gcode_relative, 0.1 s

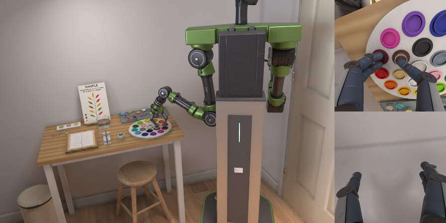R 618 -222 1156, 99 0 -12, 12 0 99, 126, tips 0 -75 146, 12 74 147, -12 74 147. L 142 515 847, 1 -8 -100, -8 99 -8, 31, tips 0 24 144, 12 -24 146, -12 -24 146. Base. Camera -1658 30 1746, 89 21 -40, 20 -98 -7

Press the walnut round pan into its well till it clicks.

T1 G91 G1 X0.1 Y-0.4 Z-0.1
T2 G91 G1 X0.0 Y0.1 Z-3.3 A0.0 B0.0 C0.0 S32.9
M100 (base) 0.0 -0.1 0.0
